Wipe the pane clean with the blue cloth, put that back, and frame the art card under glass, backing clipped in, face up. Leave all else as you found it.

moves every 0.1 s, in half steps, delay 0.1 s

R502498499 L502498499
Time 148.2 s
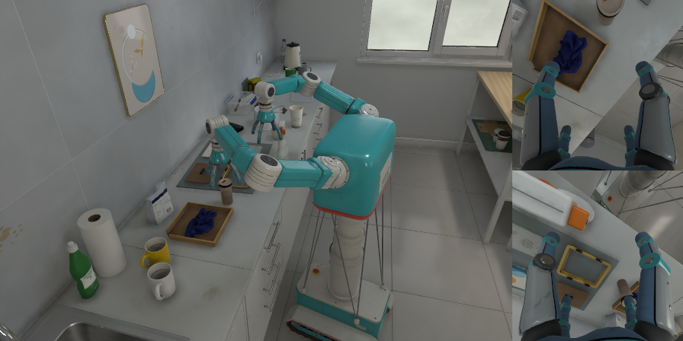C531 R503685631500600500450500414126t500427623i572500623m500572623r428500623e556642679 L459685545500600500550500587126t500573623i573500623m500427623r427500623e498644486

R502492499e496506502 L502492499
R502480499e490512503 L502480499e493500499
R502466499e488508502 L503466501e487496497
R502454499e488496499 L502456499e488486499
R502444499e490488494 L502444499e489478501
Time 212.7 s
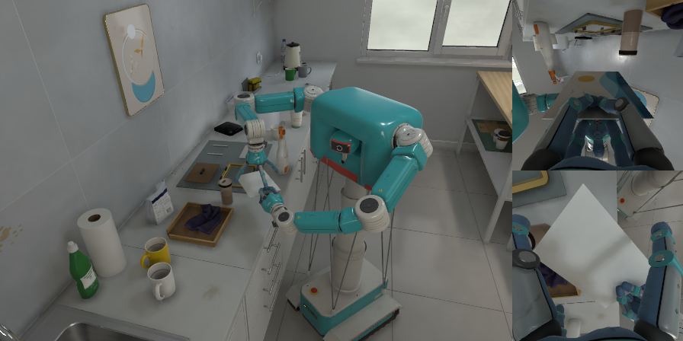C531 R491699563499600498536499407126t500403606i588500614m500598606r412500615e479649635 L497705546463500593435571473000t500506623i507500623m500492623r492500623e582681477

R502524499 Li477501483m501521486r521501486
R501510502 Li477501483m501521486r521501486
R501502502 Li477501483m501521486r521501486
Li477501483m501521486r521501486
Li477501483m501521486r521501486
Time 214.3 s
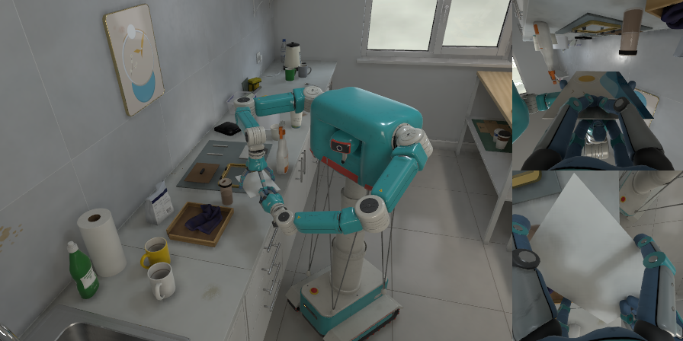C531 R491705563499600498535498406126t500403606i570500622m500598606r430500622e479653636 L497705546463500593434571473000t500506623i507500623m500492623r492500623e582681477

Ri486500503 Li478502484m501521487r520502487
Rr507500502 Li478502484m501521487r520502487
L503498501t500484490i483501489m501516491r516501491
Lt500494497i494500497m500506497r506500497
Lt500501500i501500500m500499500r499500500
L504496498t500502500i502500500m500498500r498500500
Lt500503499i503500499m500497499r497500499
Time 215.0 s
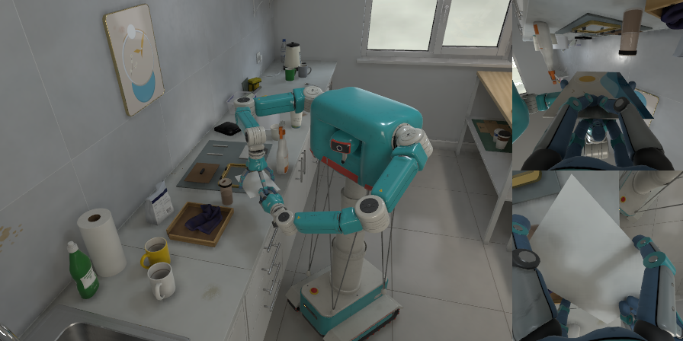C531 R491705563499600498535498407126t500403606i567500623m500598606r428500622e479653636 L497706546463500593434571473003t500507624i508500623m500491624r491500623e582682477

Lt500503499i503500499m500496499r497500499
R500496504 L502498499t500513499i512500499m500487499r488500499
R493496522 Lt500520500i520500500m500480500r481500500
R485496541 Lt500524500i525500500m500476500r476500500
R480498558499502498500e493490560 Li518500501m500483501r483500501
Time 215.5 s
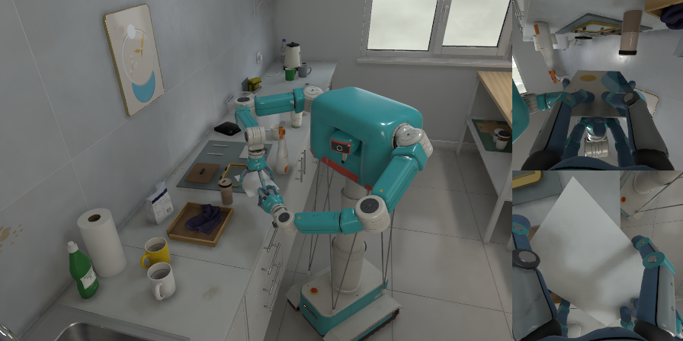C531 R490705564499600498535498406126t500403606i566500623m500599606r427500621e479653638 L497705546463500593434571474019t500516623i515500622m500484622r484500622e583681477

R476498567500504500500e495490573 L503496501
R472498577500510500500e499496577 Lt500503500m500496500
R471500587502516499500e503492584 Li502500500
R469502593502522499500 Lr499500500
R470500594502524499500
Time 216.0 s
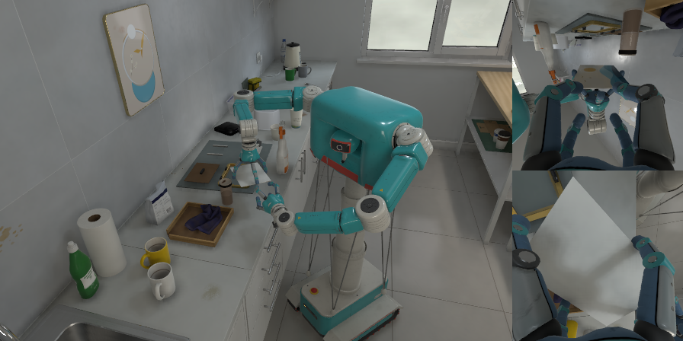C531 R483706584499600498528498404126t500403606i566500623m500598606r427500621e478651657 L498706545463500593434571474060t500537623i536500623m500464623r464500623e583681477

R469500597503526501500
R470504599504526500500
R468502595502526499500
R468502595502526499500
R467502598503526501500
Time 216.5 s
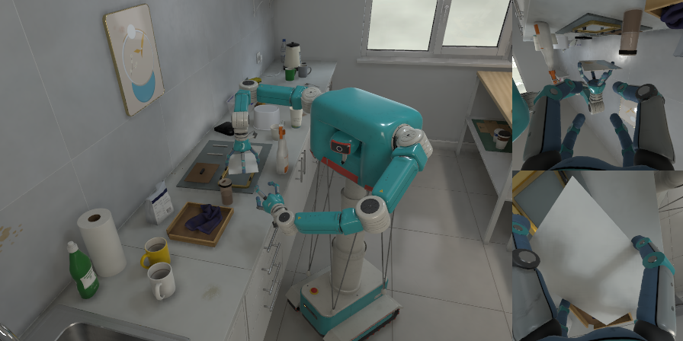C531 R474707610499600500504500400126t500403606i566500623m500599606r427500621e485647681 L498705545463500593434571474060t500537623i537500623m500463623r464500623e583682477

R468504595502526499500
R472520589502524499500
R476542575503520501500
R485566549503514501500e510508515
R492580520
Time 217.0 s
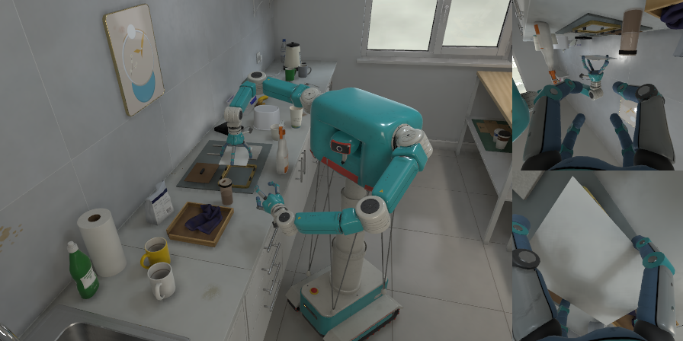C531 R466713634500600502482502402126t500403606i566500623m500598606r427500621e495644698 L498705546463500593434571474060t500537623i537500623m500463623r463500623e583682477

R497570504
R503552501
R503524501500500500500
R503506501
hold
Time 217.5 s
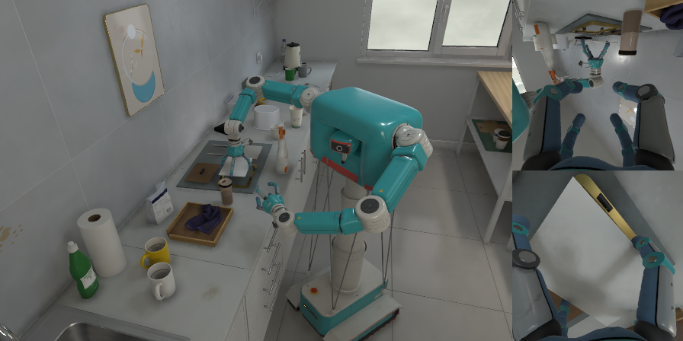C531 R465729636500600502479502402126t500403606i566500623m500598606r427500621e493649697 L498705545463500593434571473060t500537623i537500623m500463623r463500623e583682477

hold
hold
hold
hold
R500494500
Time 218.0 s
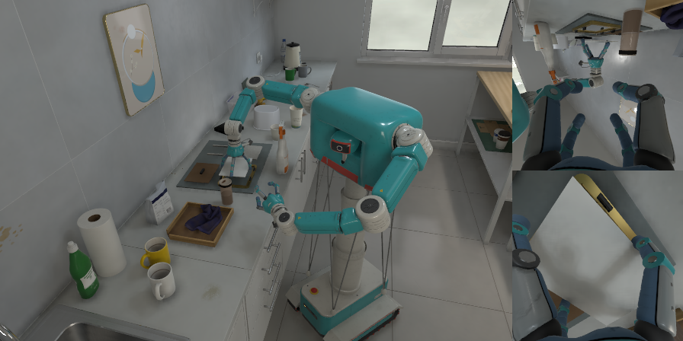C531 R465729636500600502479502402126t500403606i566500623m500598606r427500621e493649697 L498705545463500593434571474060t500537623i537500623m500463623r463500623e583682477

hold
hold
hold
R504502503493500499500
R506506503487500500500
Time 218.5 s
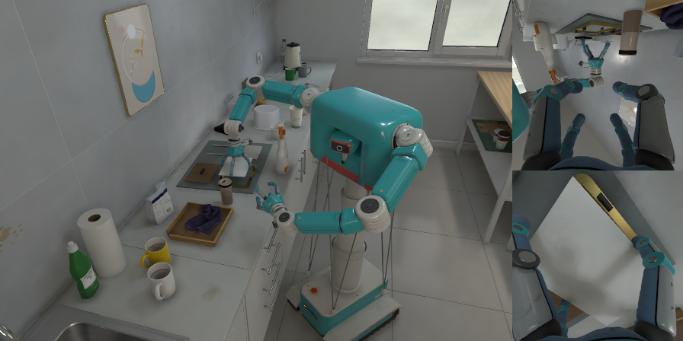C531 R465728636500600502479502402126t500403606i566500623m500598606r427500621e493649697 L498705545463500593434571474060t500537623i537500623m500463623r463500623e583682477

R507508505484502499500
R505506506483502498500
R505506506483500498500
R505506504484500499500
R505506504484502499500
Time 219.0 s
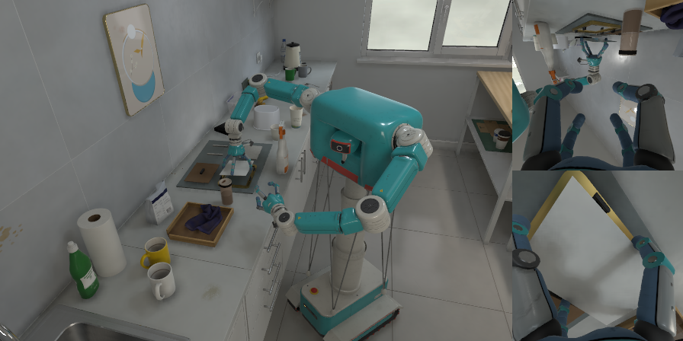C531 R466731637501599487478488403126t500403606i566500623m500598606r427500621e497648701 L498705545463500593434571474060t500537623i537500623m500463623r463500623e583682477

R505508504486502498500
R504512503491500500500
R503516501
R501518502
R501518502
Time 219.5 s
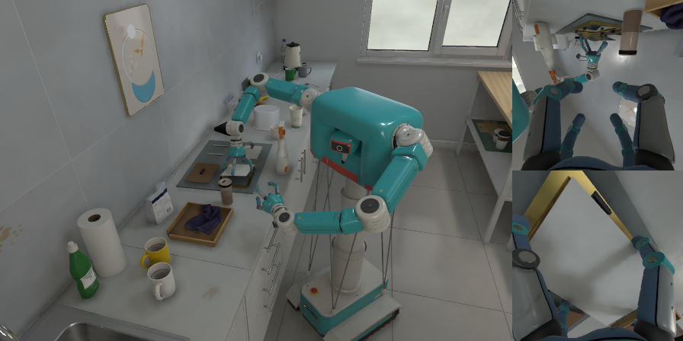C531 R467735638502598479478480405126t500403606i566500623m500598606r427500621e499648704 L498705545463500593434571474060t500537623i537500623m500463623r463500623e583682477

R499510503
R496502502
R494498501
R494498501
R498498501501500502500
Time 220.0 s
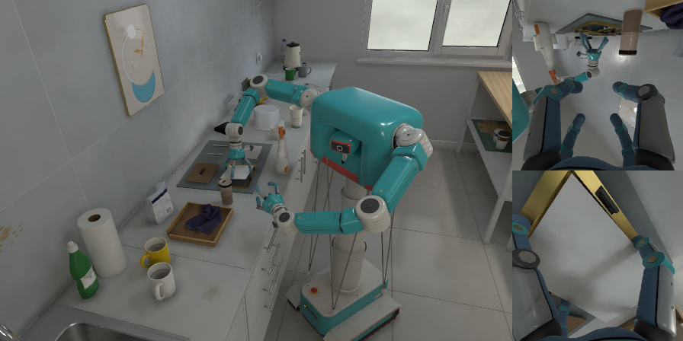C531 R466737638502598479478480405126t500403606i566500623m500598606r427500621e499650703 L498705545463500593434571474060t500537623i537500623m500463623r463500623e583682477

R500500500501502506500
R502500499502502508500
R503500501502500508500
R503500505
R503500510
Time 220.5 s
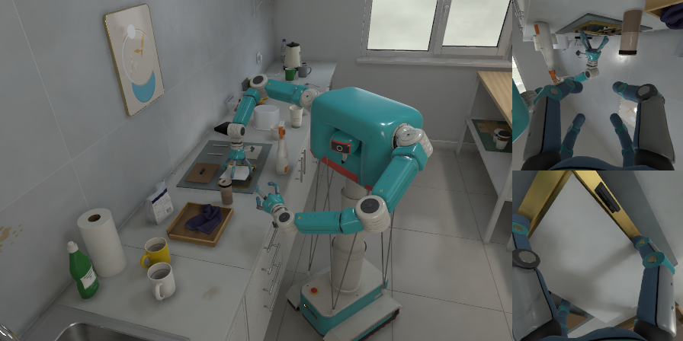C531 R465738638497598480478480405126t500403606i566500623m500598606r427500621e499650703 L498705545463500593434571474060t500537623i537500623m500463623r463500623e583682477

R504498512
R504498512
R503498510t500498499
hold
hold
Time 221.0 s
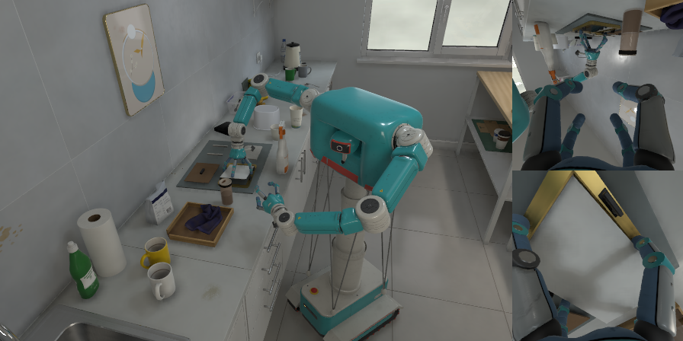C531 R466738640496598480478480405126t500402605i566500623m500598606r427500621e500649705 L498705545463500593434571474060t500537623i537500623m500463623r463500623e583682477

hold
Rt500501500i510500497r488500494
Ri518500493r483500491
Ri518500492r483500490
Ri515500492r490500494
Ri508500496r497500498
Ri504500499r501500500
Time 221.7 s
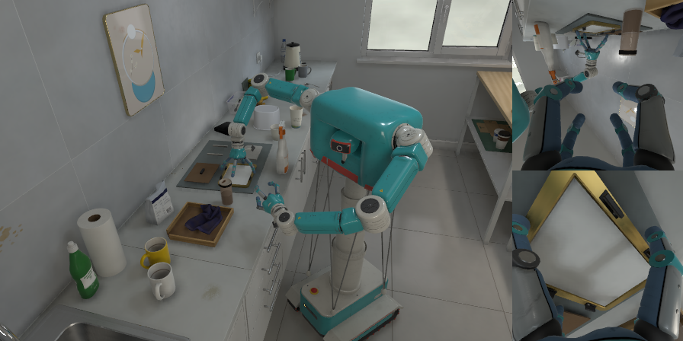C531 R466738640496598480478480405126t500403606i582500617m500598606r412500613e500649705 L498705546463500593434571474060t500537623i537500623m500463623r463500623e583682477

Ri500500501r502500501
Rt500499499
Rt500498499
Ri499500500
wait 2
R498472501500502500500t500528517i478500508m500466517r527500510
R492450502500506500500t500539518i474500508m500462517r531500510
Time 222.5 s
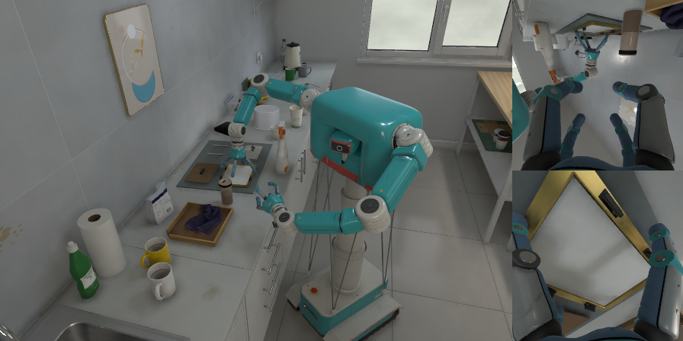C531 R466738640496598480478480405126t500401605i586500615m500598606r412500613e500649705 L498705545463500593434571474060t500537623i537500623m500463623r463500623e583682477

R463452506504520498500i476500506r527500508
R431470511509536495500t500518504i484500502m500481503r518500503
R412484512510544493500t500507501i487500500m500486501r514500501
R407488512510546493500i488500500m500488500r512500500
R410490513511546494500t500503500i488500500m500488500r511500500
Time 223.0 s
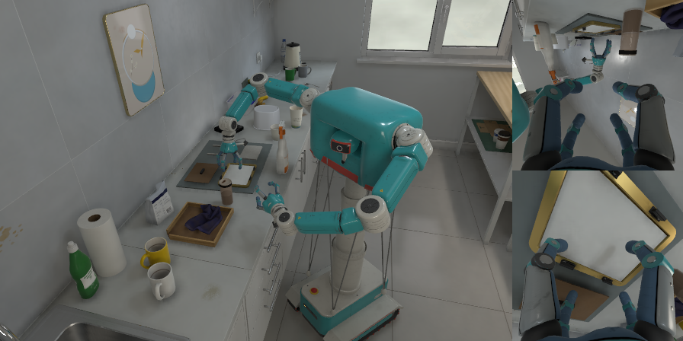C531 R453729642496599486456486412104t500440623i556500623m500557623r447500623e497648702 L497705546463500593434571473060t500537623i537500623m500463623r463500623e583682477

R410490513511546494500t500506500i488500500m500489500r512500500e460522444
R412492512511546494500t500509500i488500500m500488500r512500500
R416492512511544494500t500511500i488500500m500488500r512500500
R432494513509534495500t500511500i488500500m500488500r512500500
R451492510505524497500t500510500i488500500m500488500r511500500
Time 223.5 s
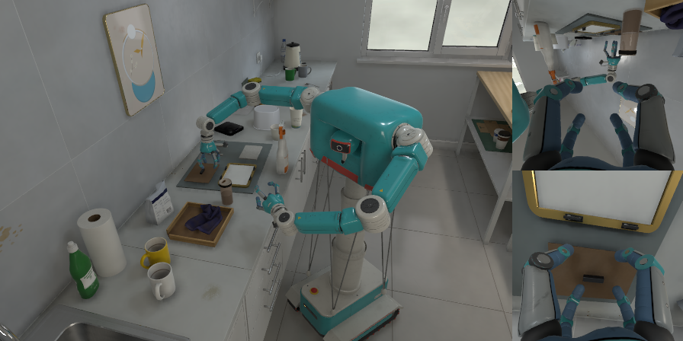C531 R428728646499600497422497437077t500450623i539500623m500540623r464500623e487655686 L497705545463500593434571473060t500537623i537500623m500463623r463500623e583681477

R476494506502514499500t500511500i495500500m500489500r506500500
Rt500512500i495500500m500495500r504500500
R499496503501500502500t500512500i496500500m500496500
Rt500503499i494500498m500494498r506500498
Rt500513495i479500491m500478491r520500491
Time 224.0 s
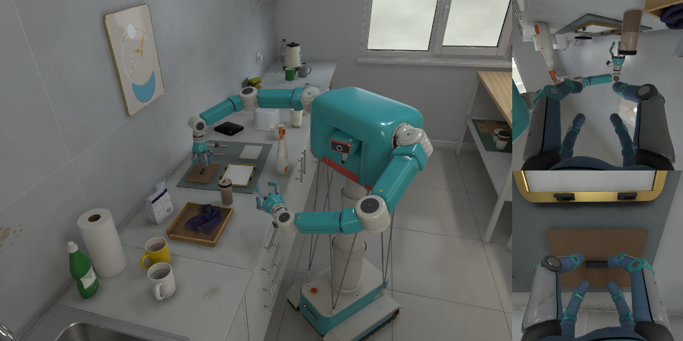C531 R421727647500600500415500447047t500468624i528500623m500528623r474500623e484657679 L498705545463500593434571473060t500537623i537500623m500463623r463500623e583681477

R500500500t500503499i497500499m500497499r503500499
R495514503t500514496i486500494m500486494r514500494
R491530505501502502500t500498502i510500504m500510504r489500504
R489538506t500498502
R493538504
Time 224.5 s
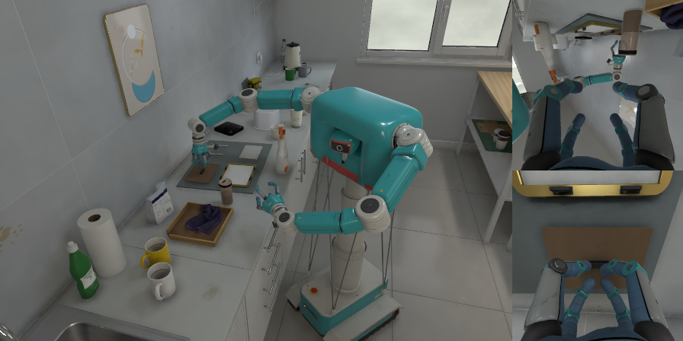C531 R420731647500600500415500447022t500479620i515500619m500514619r486500619e484659678 L498705545463500593434571474060t500537623i537500623m500463623r463500623e583681477

R498532501
R500524500
R501512502
hold
Rm500501500
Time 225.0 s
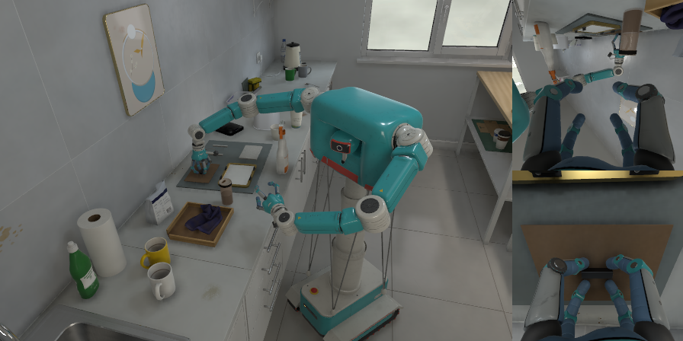C531 R419739648499600500415499447037t500475623i525500623m500525623r475500623e483664674 L498705545463500593434571474060t500537623i537500623m500463623r463500623e583681477

hold
Rt500503500i497500500m500496500r503500500
Rt500504500i496500500r504500500
Rt500504500r504500500
Rt500504500i496500500m500496500r504500500
Rt500504500i496500500m500496500r504500500
Rt500504500i496500500m500496500r504500500
Rt500504500i496500500m500495500r505500500
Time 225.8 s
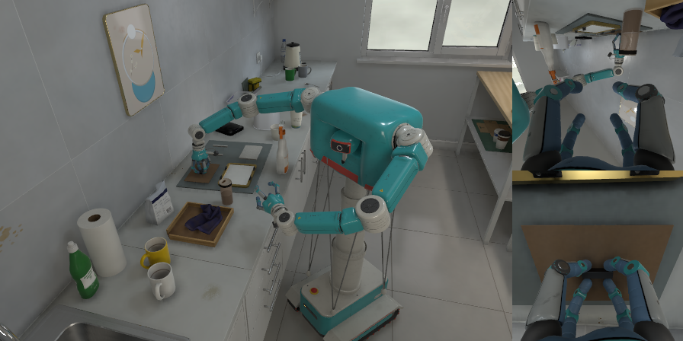C531 R419739648499600500415500447027t500480623i520500623m500520623r479500623e483664675 L498705545463500593434571474060t500537623i537500623m500463623r463500623e583681477

Rt500504500i496500500
Rt500503500i496500500m500495500r505500500
Rt500499500i501500500m500495500r505500500
Rt500501499i499500499m500498499r501500499
Rt500512495i484500492m500485492r515500492
Rt500522487i470500481m500473481r527500481
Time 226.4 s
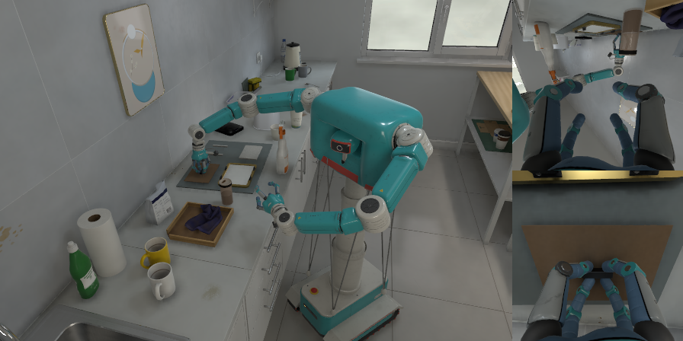C531 R419738648499600500415499447020t500482623i518500623m500515624r485500623e483664675 L498705545463500593434571474060t500537623i537500623m500463623r463500623e583681477

Rt500527482i464500472m500466472r533500473
R501494502t500524483i466500474m500467473
R504474500
R512452498t500523484
R544454493
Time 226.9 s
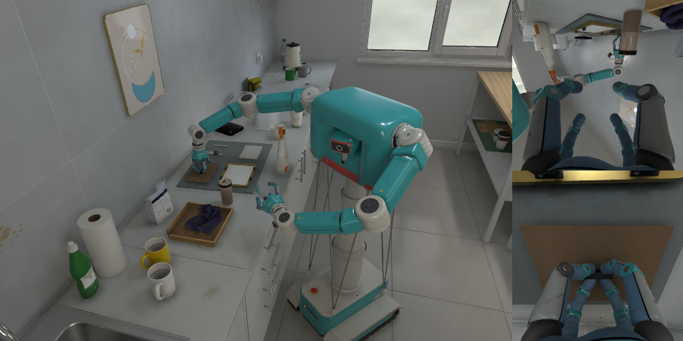C531 R419737648499600500415500447014t500486622i515500622m500513622r487500622e483663675 L497705545463500593434571474060t500537623i537500623m500463623r463500623e583681477

R579472488e522456565
R603486485500498500500e528460567
R608492482
R608494482
R602494483499498498500
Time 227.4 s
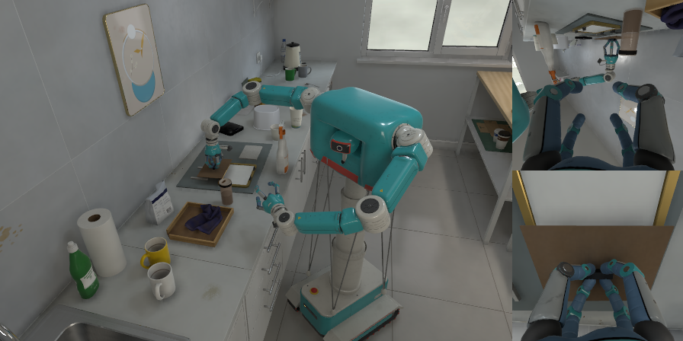C531 R439731644499600501415499447014t500486622i515500622m500513622r487500622e490653691 L498705546463500593434571474060t500537623i537500623m500463623r463500623e583682477

R585496485
R562496490
R536496495
hold
hold
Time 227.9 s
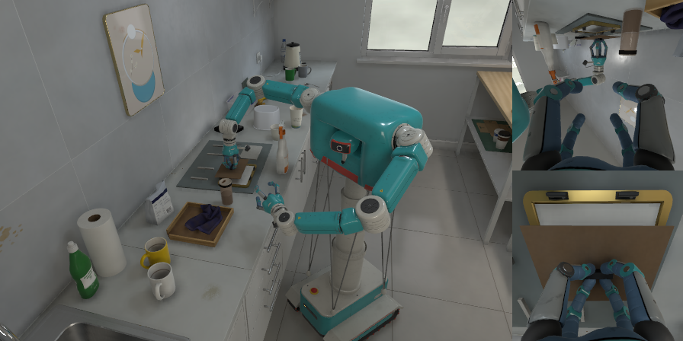C531 R459730641499600500416500446014t500486622i515500622m500513622r487500622e494649698 L498705545463500593434571474060t500537623i537500623m500463623r463500623e583682477

hold
hold
hold
R520500494496498500500
R537504488490498498500
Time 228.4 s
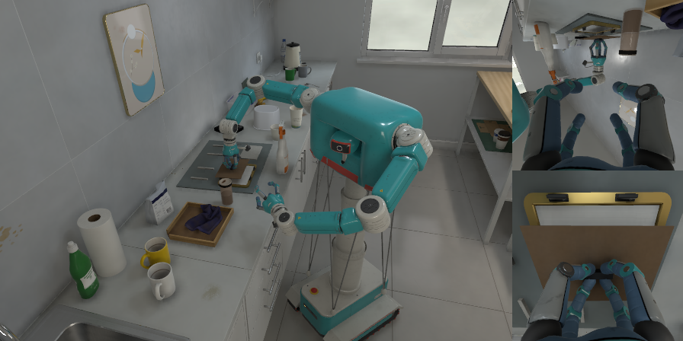C531 R459730640500600500416500446014t500486622i515500622m500513622r487500622e494649698 L498705545463500593434571474060t500537623i537500623m500463623r463500623e583682477

R536512491492500497500
R524520494495500498500
R512520496
R504512500
R503508501
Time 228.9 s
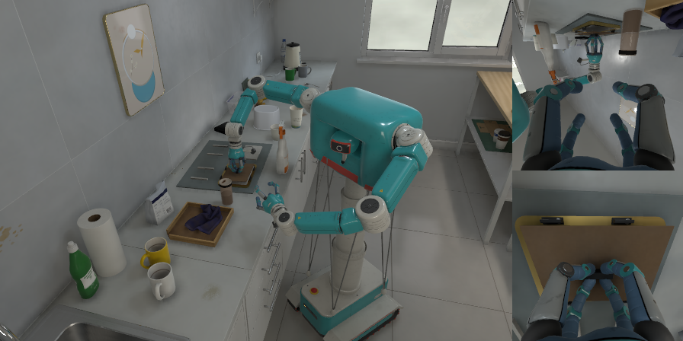C531 R466734638501600494416498445014t500486622i515500622m500513622r487500622e496650700 L497705545463500593434571474060t500537623i537500623m500463623r463500623e583682477

R501508502
R496504502
R494498501i466500473m501467472
R494496501
R496496502
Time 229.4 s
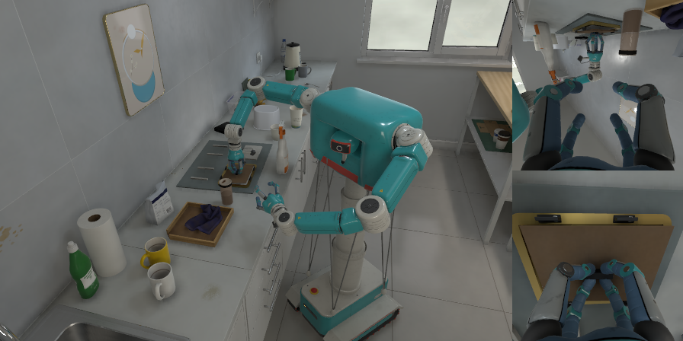C531 R465736638501600494416498445014t500486622i515500622m500513622r487500622e495651699 L497705545463500593434571474060t500537623i537500623m500463623r463500623e583682477

R498498501499500503500
R500500500500500504500
R503500501501500506500
R504500500501500506500
R505500504
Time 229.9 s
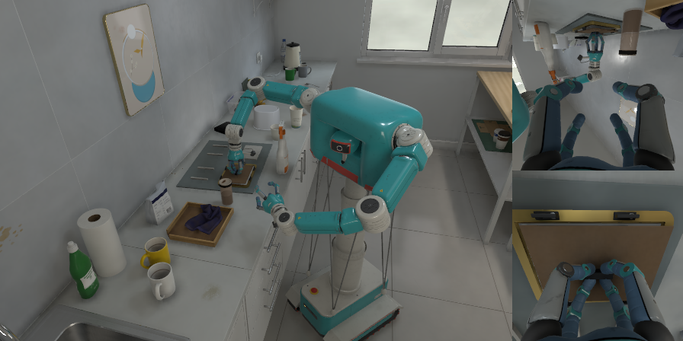C531 R464737638498600495416496445014t500486622i515500622m500513622r487500622e495652699 L498705545463500593434571474060t500537623i537500623m500463623r463500623e583682477

R504498507
R503498510t500522485m501467472
R505498509m501467472
R503500505503500501500m501467472
R500502500506500499500m501467472
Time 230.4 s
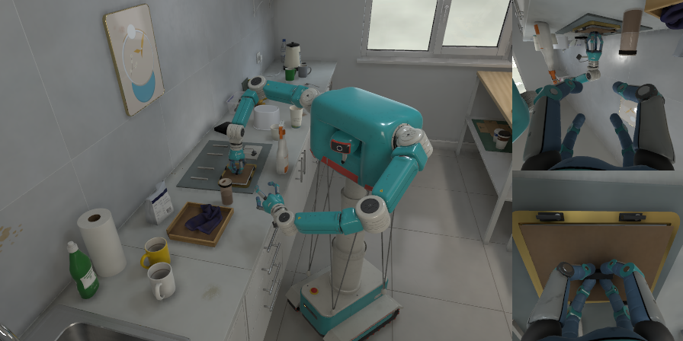C531 R465737640496600495416494446014t500486622i515500622m500513622r487500622e496651700 L498705545463500593434571474060t500537623i537500623m500463623r463500623e583682477

R501504497508500498500m501467472
R501504497506500499500m501467472
Rm502467472
Rm502467472
Rm502467472
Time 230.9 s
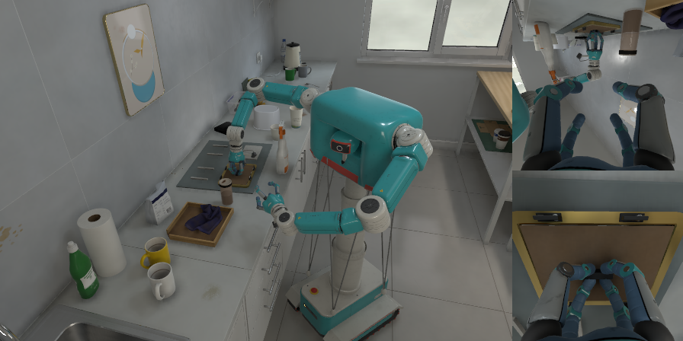C531 R465739639497600500416498445014t500486622i515500622m500513622r487500622e494653698 L498705545463500593434571474060t500537623i537500623m500463623r463500623e583682477

Rm502467472
Rt500517490i473500482m501473481r526500482
Rt500506497i490500495m501490495r510500495
R503496501t500499500i501500500m500501500r499500500
Rt500498500i502500500m500502500r498500500
R501492502t500497500i503500500m500503500r497500500
R497478504i503500500m500503500r497500500
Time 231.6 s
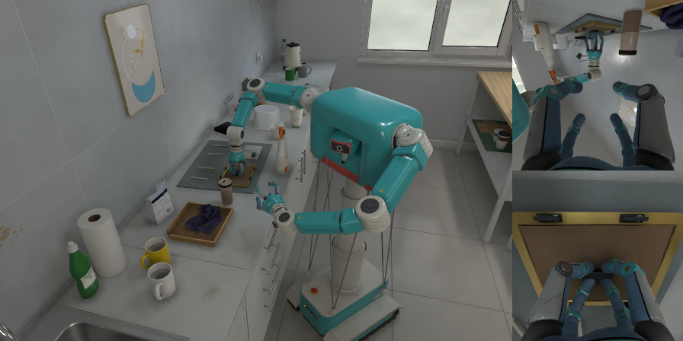C531 R465739639497600500416498445018t500484622i517500622m500515623r485500622e495653698 L498705545463500593434571474060t500537623i537500623m500463623r463500623e583682477

R489466510t500498500
R466472529501500497500
R442488548t500499500i501500500m500503500r497500500
R434498555501500497500t500498500i502500500m500503500r497500500e499496498
R443504550499500498500t500498501e499496498
